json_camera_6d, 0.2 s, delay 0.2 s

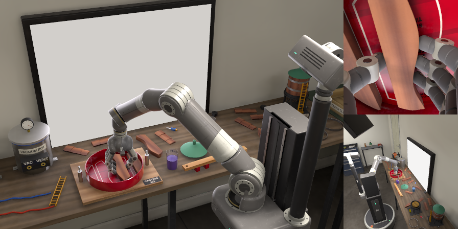R -238 240 1889, -5 86 51, -99 4 -16, 38, tips 0 -32 175, 30 30 178, 0 30 178, -30 30 178. Base. Camera 1226, 1 -86 -51
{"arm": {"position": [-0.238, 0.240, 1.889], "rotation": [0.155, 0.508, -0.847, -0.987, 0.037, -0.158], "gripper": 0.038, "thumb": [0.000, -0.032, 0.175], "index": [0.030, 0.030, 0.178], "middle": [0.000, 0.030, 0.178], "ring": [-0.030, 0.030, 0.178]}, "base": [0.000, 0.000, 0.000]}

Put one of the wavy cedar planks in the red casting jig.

{"arm": {"position": [-0.238, 0.240, 1.889], "rotation": [0.155, 0.509, -0.847, -0.987, 0.037, -0.158], "gripper": 0.046, "thumb": [0.000, -0.035, 0.176], "index": [0.030, 0.035, 0.178], "middle": [0.000, 0.034, 0.178], "ring": [-0.030, 0.034, 0.178]}, "base": [0.000, 0.000, 0.001]}
